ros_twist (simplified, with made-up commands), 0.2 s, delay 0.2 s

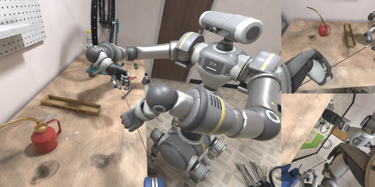R 599 -172 1093, 34 89 -30, -92 26 -29, 5, tips 14 27 91, 15 52 92, 5 36 62, -8 33 56, -18 33 50. L 644 -54 1046, -59 -32 -74, -79 42 45, 0, tips 15 -33 91, 16 -43 92, 6 -37 57, -8 -34 51, -18 -34 47. Camera 938 215 1413, -64 -55 -54, -71 69 13

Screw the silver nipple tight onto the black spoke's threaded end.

right_twist: {linear: {x: 0.002, y: -0.005, z: -0.006}, angular: {x: -0.71, y: -1.82, z: 0.65}}
right_gripper: {position: 0.005}
right_thumb: {thumb_x: 0.000, thumb_y: 0.000, thumb_z: 0.000}
right_index: {index_x: 0.000, index_y: 0.000, index_z: 0.000}
right_middle: {middle_x: 0.000, middle_y: 0.000, middle_z: 0.000}
right_ring: {ring_x: 0.000, ring_y: 0.000, ring_z: 0.000}
right_little: {little_x: 0.000, little_y: 0.000, little_z: 0.000}
left_twist: {linear: {x: 0.000, y: 0.000, z: 0.000}, angular: {x: 0.00, y: 0.00, z: 0.00}}
left_gripper: {position: 0.000}
left_thumb: {thumb_x: 0.000, thumb_y: 0.000, thumb_z: 0.000}
left_index: {index_x: 0.000, index_y: 0.000, index_z: 0.000}
left_middle: {middle_x: 0.000, middle_y: 0.000, middle_z: 0.000}
left_ring: {ring_x: 0.000, ring_y: 0.000, ring_z: 0.000}
left_little: {little_x: 0.000, little_y: 0.000, little_z: 0.000}
